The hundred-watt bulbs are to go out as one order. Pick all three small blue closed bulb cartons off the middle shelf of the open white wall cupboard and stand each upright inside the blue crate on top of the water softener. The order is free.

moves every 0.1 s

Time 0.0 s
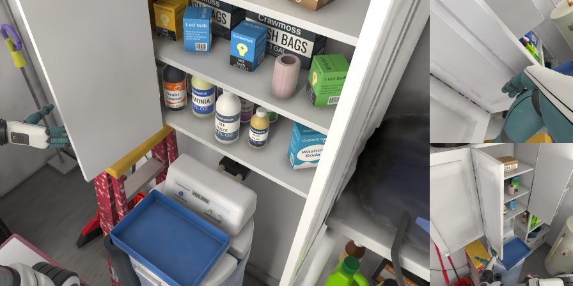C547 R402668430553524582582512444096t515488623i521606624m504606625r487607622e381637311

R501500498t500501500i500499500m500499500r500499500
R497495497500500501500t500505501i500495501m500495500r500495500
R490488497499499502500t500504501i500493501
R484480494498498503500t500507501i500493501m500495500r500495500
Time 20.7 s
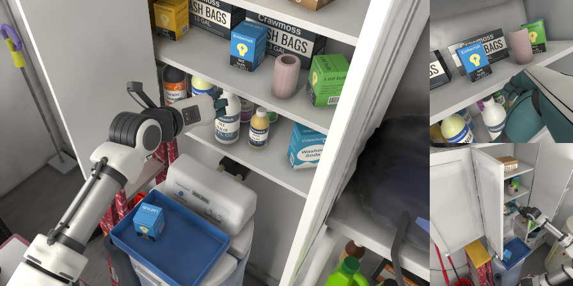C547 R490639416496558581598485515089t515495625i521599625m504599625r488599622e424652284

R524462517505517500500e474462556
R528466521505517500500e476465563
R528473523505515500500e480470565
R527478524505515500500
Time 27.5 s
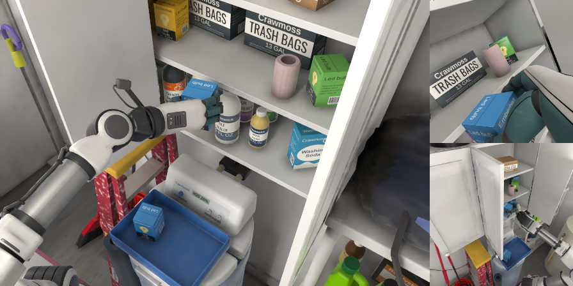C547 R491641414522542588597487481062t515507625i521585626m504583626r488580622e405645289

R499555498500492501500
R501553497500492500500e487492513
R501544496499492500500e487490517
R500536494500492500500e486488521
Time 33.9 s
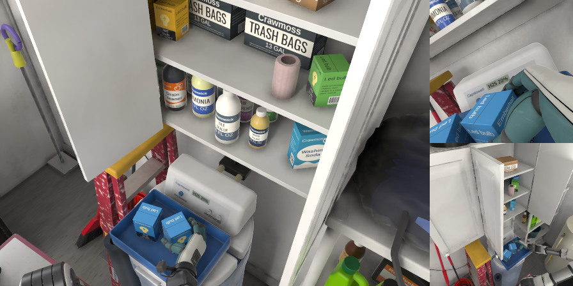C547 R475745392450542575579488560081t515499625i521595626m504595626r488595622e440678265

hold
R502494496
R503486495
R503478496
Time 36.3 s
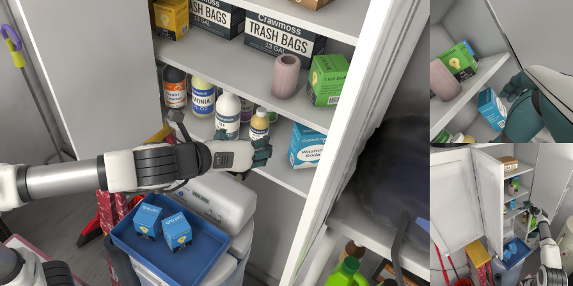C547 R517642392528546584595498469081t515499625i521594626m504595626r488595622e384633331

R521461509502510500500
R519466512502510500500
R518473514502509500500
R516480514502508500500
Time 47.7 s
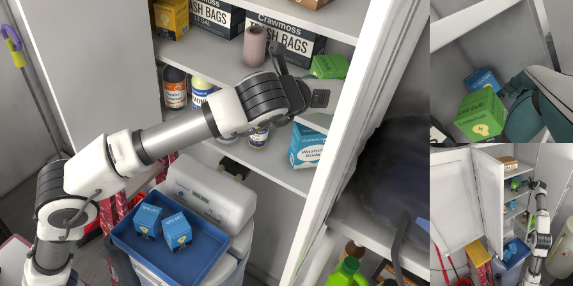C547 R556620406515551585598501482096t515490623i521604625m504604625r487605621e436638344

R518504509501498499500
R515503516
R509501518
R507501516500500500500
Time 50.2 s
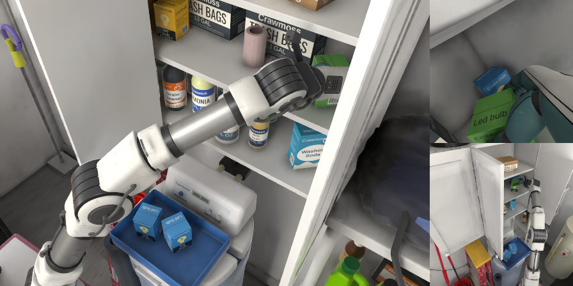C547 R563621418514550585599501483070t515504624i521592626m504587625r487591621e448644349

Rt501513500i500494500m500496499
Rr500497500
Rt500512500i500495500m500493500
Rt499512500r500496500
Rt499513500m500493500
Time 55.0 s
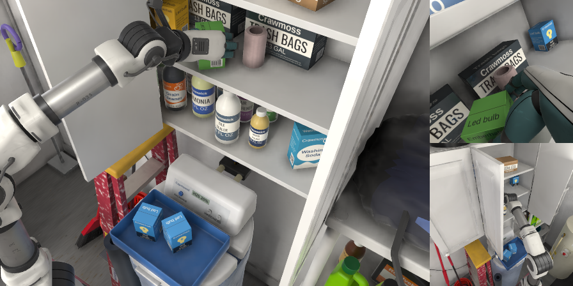C547 R497621448506550586600501492070t515504625i521588626m504590625r488589621e397631345

R502501471500501500500t500510500i500490500m500488500r500487500
R508501465500503500500t500511500i500490500m500488500r500494500
R515501463500506500500t500502500i500501500m500501500r500499500
R526501464501512500500t500508500i500501500
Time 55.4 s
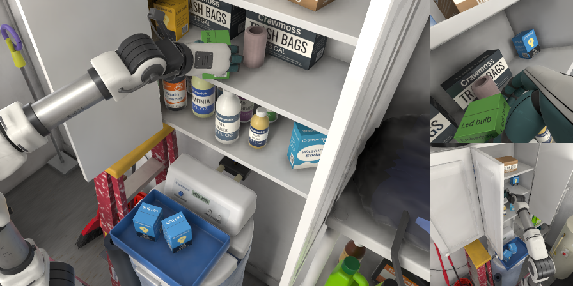C547 R502620434513549586599500485064t515506625i521584626m504586626r488582621e393631343

R533502469501516499500t500513500i500498500m500501499
R537503472501518499500t501511500i500495500m500497499
R538502474502518499500i500492499m500494499r500498500
R540503476502518498500t500509499
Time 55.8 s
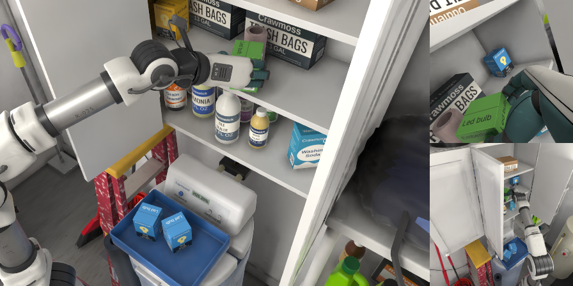C547 R518621424535547581592500460062t516508625i521585625m504587625r488582621e396631344

R541504478502518498500
R541504479503519497500t499511499m500497500
R541505480503519497500
R541506483503518496500
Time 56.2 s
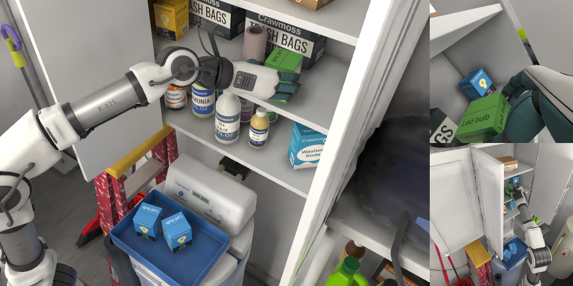C547 R536621416558542570578498437062t517508624i521584625m504586625r488581621e405632346

R541508484503518496500
R540509486503517496500t496511500
R539509487504517495500e540508510
R537510490504517495500t493511499i499494500e541510512
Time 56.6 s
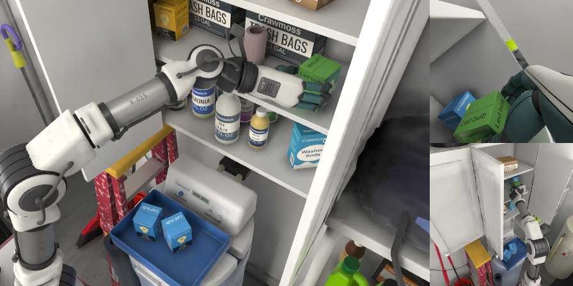C547 R553622411576534555560497420062t519508625i522584625m504586625r488581621e419634349

R536510491503516495500
R531508495503514495500
R527507497503512495500
R525506499502509497500t492511500m500497500
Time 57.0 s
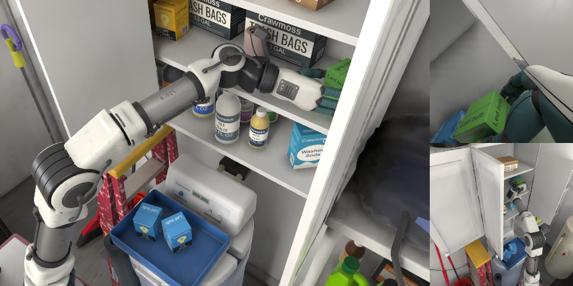C547 R566623408588526541543496410062t518508624i522585625m504586625r488581621e433638354

R524505502501506498500
R521505505
R515505507
R508505504
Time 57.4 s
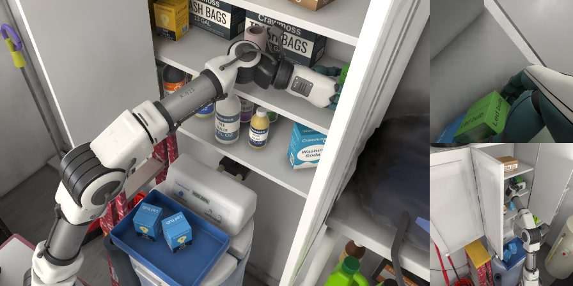C547 R573623411589524538539497408062t517508625i522585625m504586625r488581621e443643359

R504505501
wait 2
Rt496505500i499496500m500498500
Rt501500500i500501500m500499500
Rt500498500i500502500m500502500r500502500
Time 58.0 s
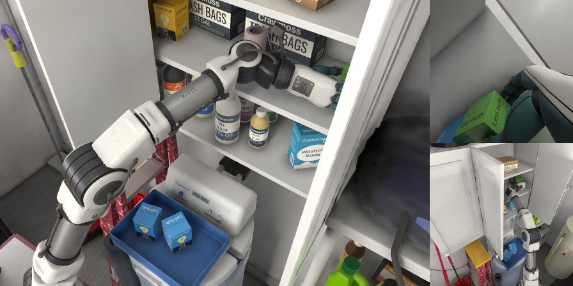C547 R573623411590524538539497408064t518507625i522586625m505586626r488581621e444643359

Rt500496500i500504500m500505500r500505500
Rt498494500i500507500m500507500r500510500
Rt498495500r500511500
Ri499503500m500502500r500507500
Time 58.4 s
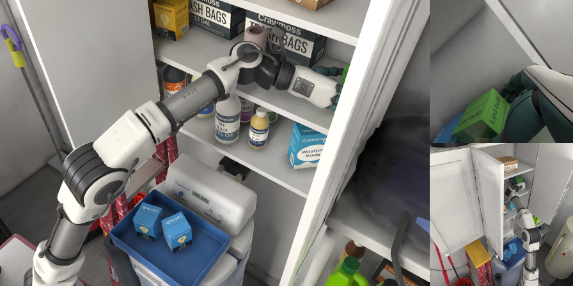C547 R574624411589524538540496408077t516501625i522593625m505593626r488592621e443643359

hold
R500501498
hold
R501500497
R502499496
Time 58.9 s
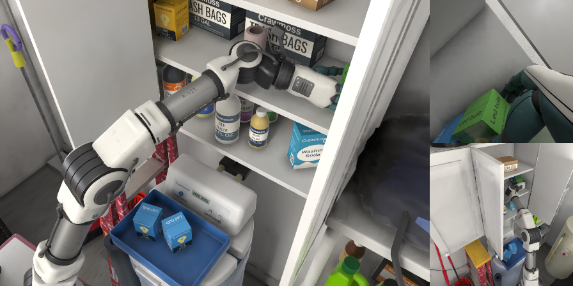C547 R574623411589524538540496408077t516500625i521593626m505593626r488593621e443643359

R503498497499498501500
R505498500498496501500
R506499502497495501500
R505500502498495501500
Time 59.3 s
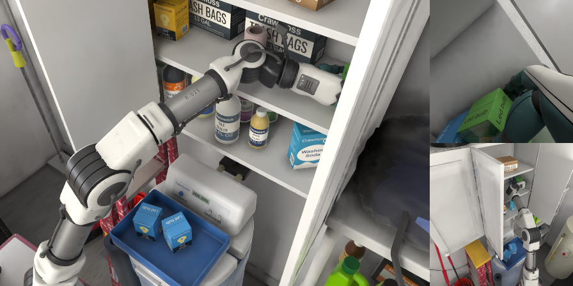C547 R575623413587527542545494411077t516500625i521593626m505593626r488593621e445644359

R503500501499497501500
Rm499500500
hold
hold
Rt499503500i500496500m500495500r500494501
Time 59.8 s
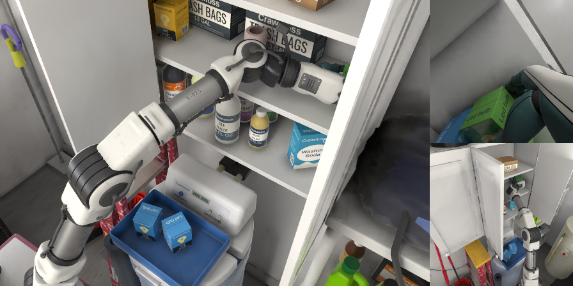C547 R576622414586528543546494412077t516500625i521593626m504593626r488593621e445644359

hold
Ri500496500m500495500r500494500
Rt500503500i500496500m500495500r500495500
Ri500495500m500495500r500495500
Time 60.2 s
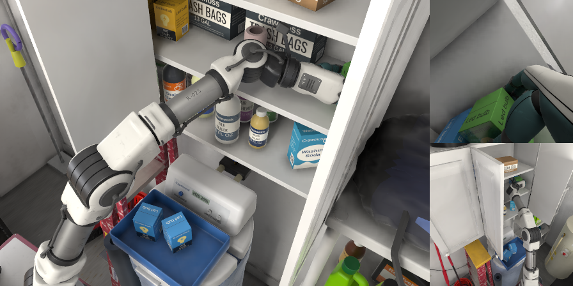C547 R576622413586528543546494412069t515503625i521588626m504587626r488586622e445644359

Rm500495500r500495500
Rt500503500i500495500m500495500r500495500
Rt500498500i500495500m500495500r500501500
Ri500495500m500500499r500501500
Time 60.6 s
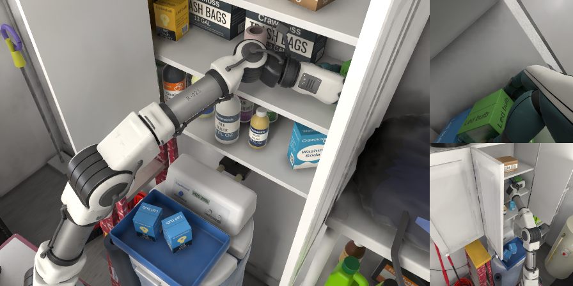C547 R576622413586528543546494412064t515503625i521582626m504581626r488582622e445644359

Rt500501500i500500499m500499500r500499500
Rt500508500i500499500r500499500
Rt500513500i500497500m500497500r500499500
Rt500512500i500495500m500496499r500498500
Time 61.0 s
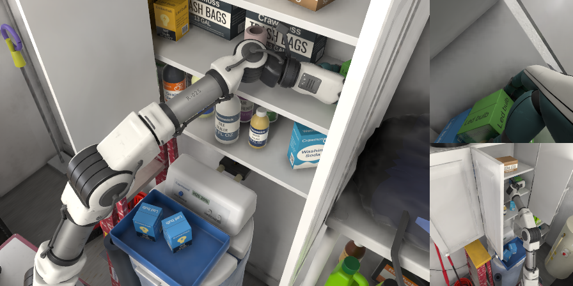C547 R576622413586528543546494412062t515505625i521582625m504582626r488582622e445644359

Rt500512500i500493500m500494499
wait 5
R501502498
hold
hold
R497498496
R492495495500499500500
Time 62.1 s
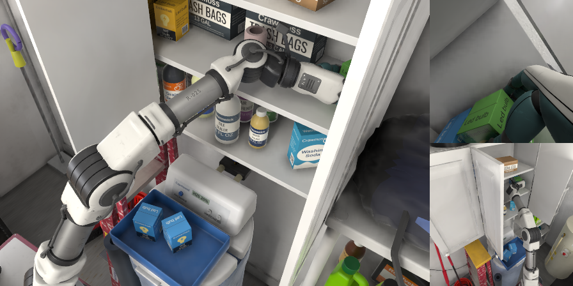C547 R575622413586528543546494412061t515505625i521581626m504581626r488581622e445644359

R483495492500498500500
R474497491500496500500
R467497493500492500500
R463498496500489500500
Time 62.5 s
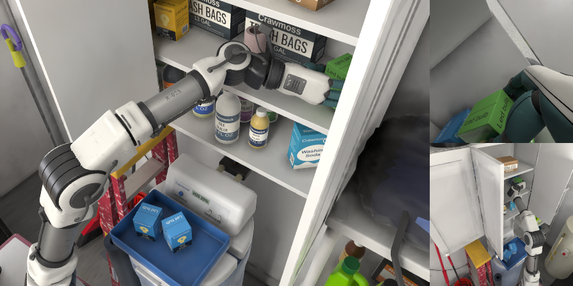C547 R565620412583527549552493415061t515505625i521581626m504581626r488581622e433638353

R464500498500487500500
R467501500500485501500
R469500501500485501500
R469500501500485501500
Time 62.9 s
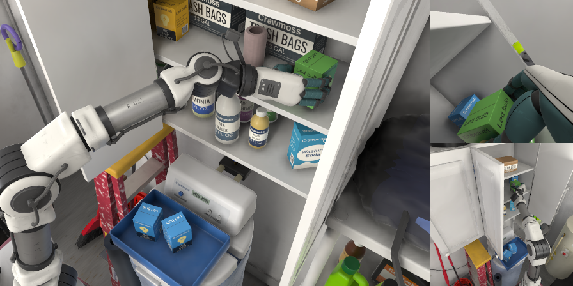C547 R549620413571527565569493428061t515505625i521581626m504581626r488581622e414633347

R469500501500485501500
R469500501500485501500
R471501503500485501500
R472501506499485501500
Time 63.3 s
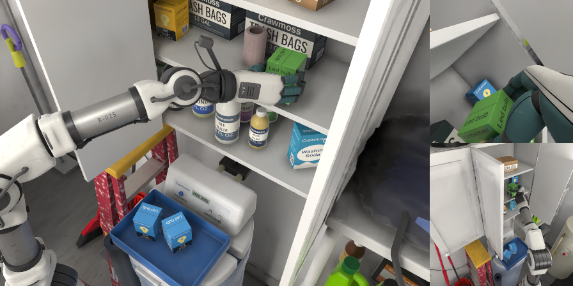C547 R535620416556527579583493444061t515505625i521581626m504581626r488581622e400631346

R472501509499485501500
R472501512500484501500
R471501514500484500500
R469500516500484500500
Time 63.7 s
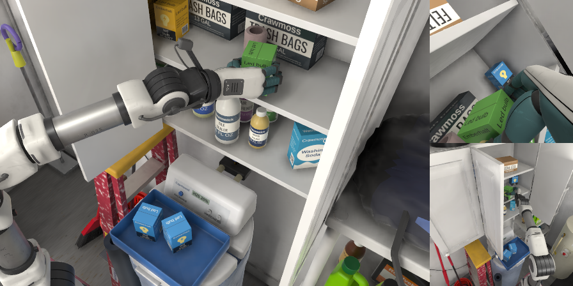C547 R522620423536528589593493464061t515505625i521581626m504581626r488581622e394631342

R468501520500485500500
R467501524500486500500
R470503527500489500500
R474503527500491500500
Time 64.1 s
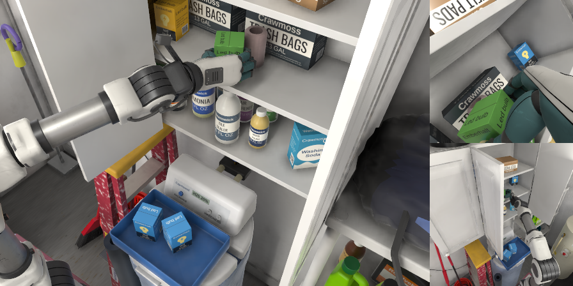C547 R507620434519528594598493483061t515505625i521581626m504581626r488581622e391632338

R483503525500494500500
R489503523500496501500
R494504520500497501500
R496504514
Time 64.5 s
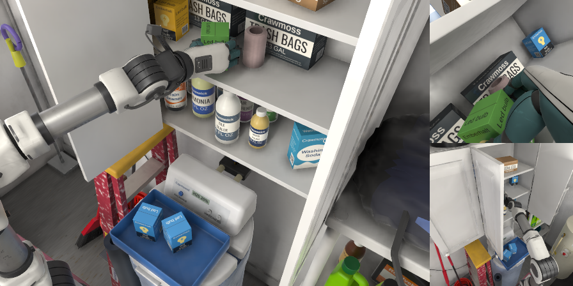C547 R500620446512528595599494489061t515505625i521581626m504581626r488581622e393631340

R499507507501499500500
R501508499
R502507496
hold
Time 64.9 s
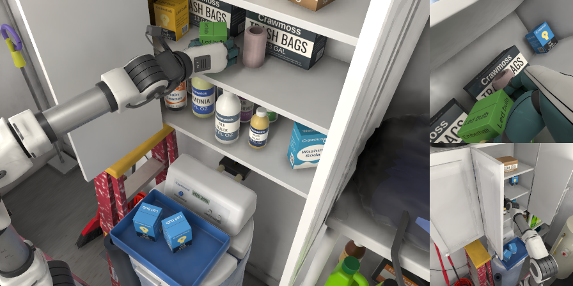C547 R499622449511527596599494490061t515505625i521581626m504581626r488581622e393631340

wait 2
Rt500506500i500497500m500497500
Rt499500500i500500501m500499500r500500501
Rt500498500i500502500m500502500r500502500
Rt500496500i500504500m500504500r500505500
Rt500490500i500515499m500515500r500515499
Rt500490500m500515500r500515500
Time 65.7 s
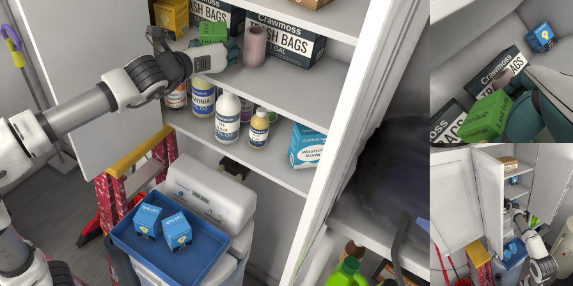C547 R499623449511528595599494490073t515499625i521588626m504587626r488588622e393631340

Rt500497499
Rt500502500
hold
hold
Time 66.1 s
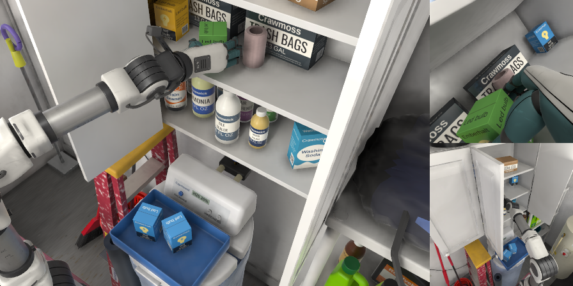C547 R499623449511527596599494490086t515496625i521597625m504598626r488598622e393631340

R501500489
R501499482499500500500
R499499475497500501500
R500500470495502502500
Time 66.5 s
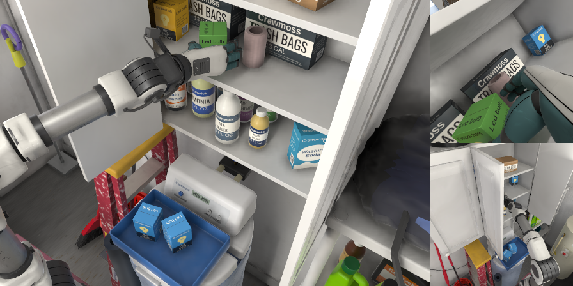C547 R499622444511529595599494490086t515496625i521597625m504598626r488598622e391632338

R509499468493506503500
R519498470492511504500
R529498471493515504500
R536498470495517504500
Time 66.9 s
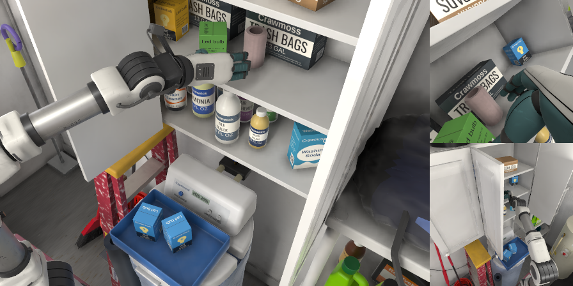C547 R506621431523540589597497476086t515496625i521597625m504598626r488598622e390632340

R540500471498518502500
R543500471500519501500
R543501473501519500500
R545501473501520499500
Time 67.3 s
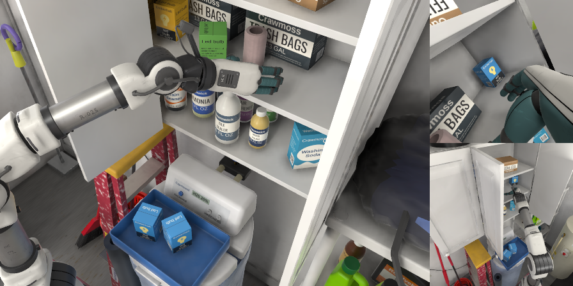C547 R525621420545542579587499450086t515496625i521597625m504598626r488598622e398631345

R544501476501519498500
R544502479502519497500
R544503484504519495500
R543503489505518493500
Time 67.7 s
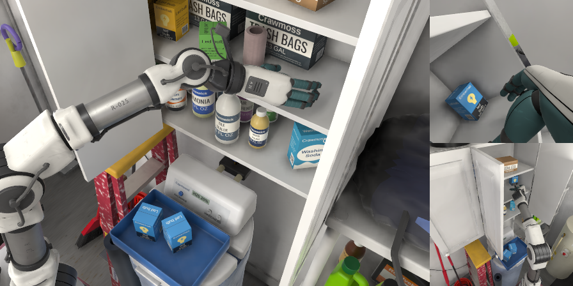C547 R545621412567537564570498428086t515496625i521597625m504598626r488598622e412632347

R544503496504516492500e549511514
R544503503504514492500
R541502509503511493500
R535501516502507494500
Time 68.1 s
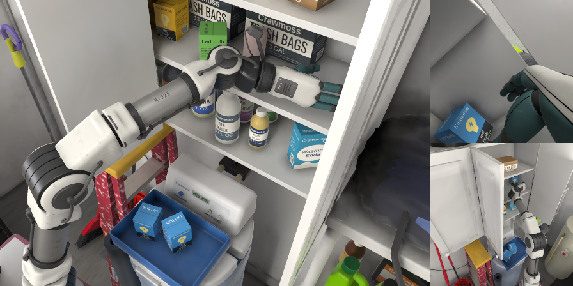C547 R564622413582526550553496415086t515496625i521597625m504598626r488598622e432638353

R529500516502504496500
R526501513
R521501509
R516501507
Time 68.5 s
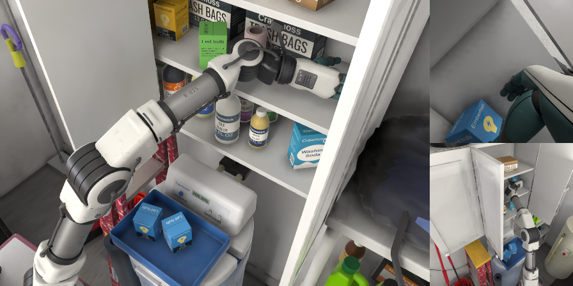C547 R575622420585523548550495413086t515496625i521597625m504598626r488598622e445645361

R509501503
hold
hold
R500501497500500500500
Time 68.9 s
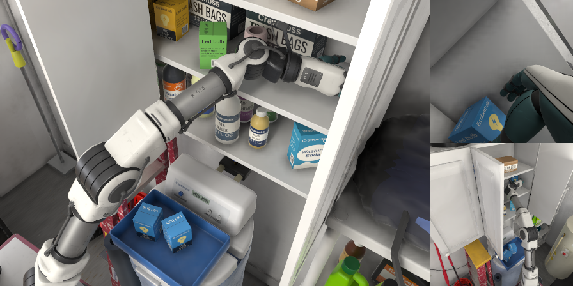C547 R577622421585522548550495413086t515496625i521597625m504598626r488598622e448646363

R501501497t500504500i500495500m500496500r500497499
R505501497
R509501498m500496500r500496500
R512502500m500500499
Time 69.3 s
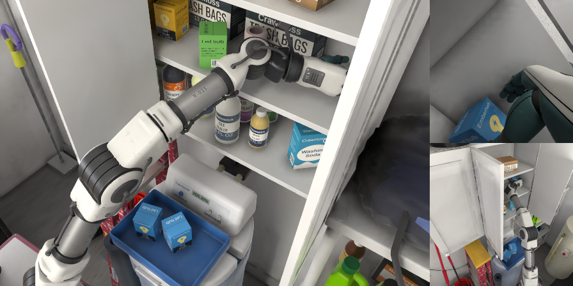C547 R579622421585523547550495413078t515500625i521592625m504594626r488595621e450648363

R512502502t500506501i500496501m500499500r500498500
R510502504t500501500i500499500
R509501505t500505500i500497500m500499500
R509502506t500508500i500496500m500498500
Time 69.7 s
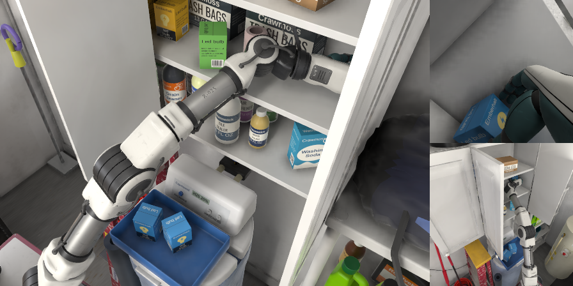C547 R583622424585523547550495413073t516503625i521590626m504591626r488593621e455652368

R509502507t499498500i500502500m500501500
R507502506t500496499m501503500
R505502504
R503501500m501504500
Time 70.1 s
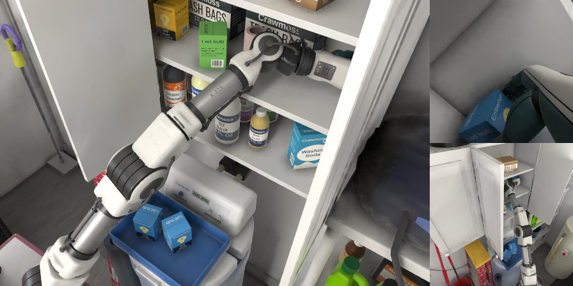C547 R586622428585523547549495413074t515502624i521592626m504590625r488593621e460657373

R502501498t500499500
Rm500504500
hold
Rt500506500i500496500m500497500r500495500
Rt500505500m500496500
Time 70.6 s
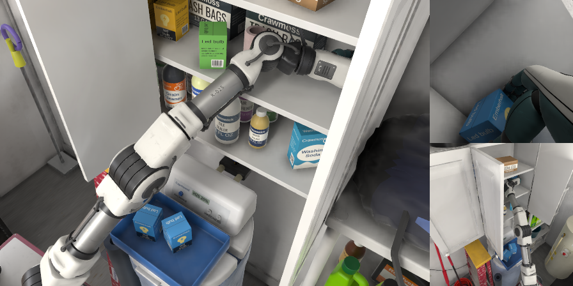C547 R586622428585523547549495413073t515502624i521591626m504591626r488592621e460658374

Rt500505500i500496500m500495500r500495500
Rt500505500i500496500m500495500r500495500
Ri500496500m500495500r500495500
Rt500499500i500495500m500500499r500495500
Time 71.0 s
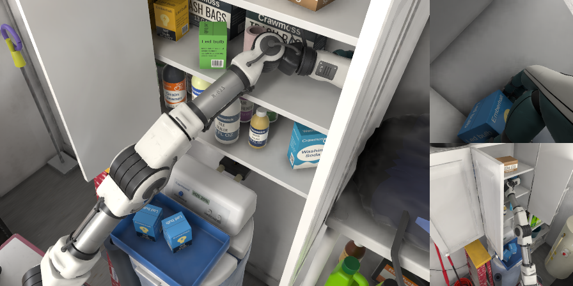C547 R587622428585523547550495413063t515507624i521586625m504585626r488585621e460658373

Rt500502500i499500500m500500499r500499500
Rt500508500i500499500m500499500
Rt500514500i500497500m500497500
Rt500513500i500495500m500496500r500499500
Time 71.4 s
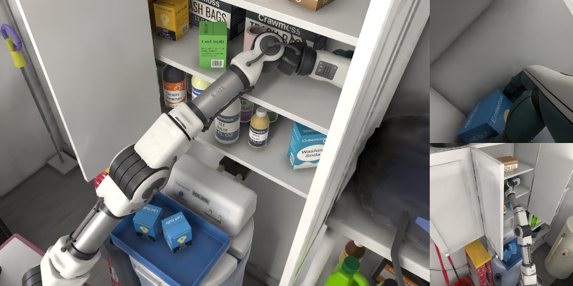C547 R587622428585523548550495413062t515508624i521585626m504585625r488585621e460658373

Ri500493500m500495500
Rr500498500
Rt500512499
hold
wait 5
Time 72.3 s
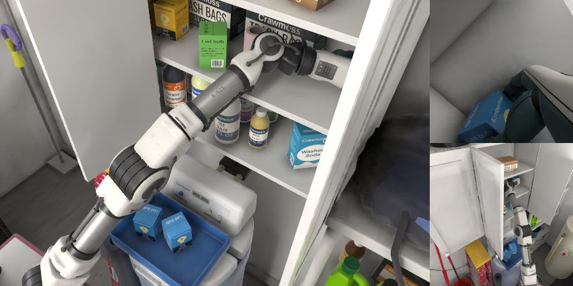C547 R586622428585523548550495413061t515508624i521585626m504585625r487585621e460658373

R496499494
R492496491
R485496485500499500500
R479499480500498500500
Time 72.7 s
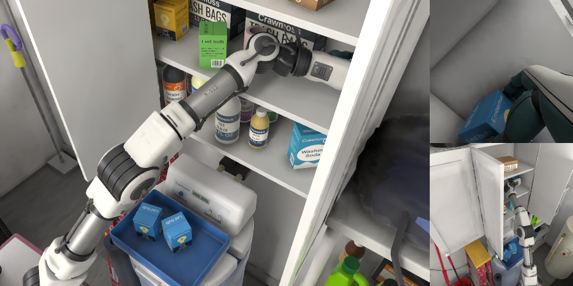C547 R582621424585523548550495414061t515508624i521585626m504585625r487585621e456653369

R471500475500495500500
R468501476500493501500e462473471
R466501476500491501500
R467502478500490501500
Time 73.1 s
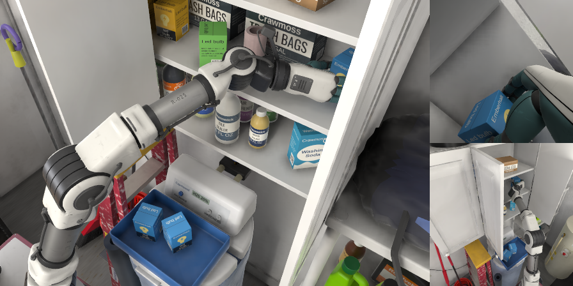C547 R568621415579522557560495420061t515508624i521585626m504585625r487585621e437640354

R466501478500489500500
R467500480500489500500
R470501482500489501500
R473501484500490501500
